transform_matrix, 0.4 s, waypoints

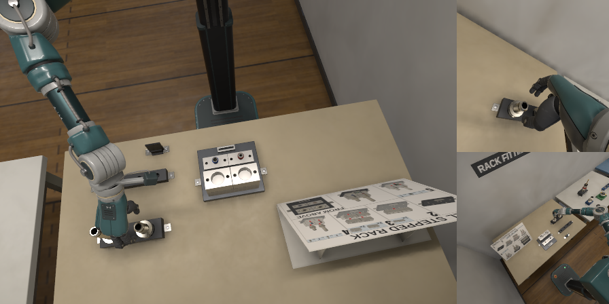R 695 -304 145, -1 0 -100, 97 -23 -1, 54, tips 15 13 124, 24 81 125, 6 81 125, -10 40 66, -22 39 60. Base. Camera 824 -29 869, -38 0 -93, 14 99 -5
matrix: 0.234 0.972 -0.010 0.695 0.972 -0.233 0.002 -0.304 0.000 -0.010 -1.000 0.145; gripper: 0.054; thumb: 0.015 0.013 0.124; index: 0.024 0.081 0.125; middle: 0.006 0.081 0.125; ring: -0.010 0.040 0.066; little: -0.022 0.039 0.060
base: 0.000 0.000 0.000

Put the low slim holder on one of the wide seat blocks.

matrix: 0.237 0.971 -0.006 0.696 0.971 -0.237 0.002 -0.305 0.000 -0.006 -1.000 0.141; thumb: 0.015 0.012 0.124; little: -0.021 0.039 0.060
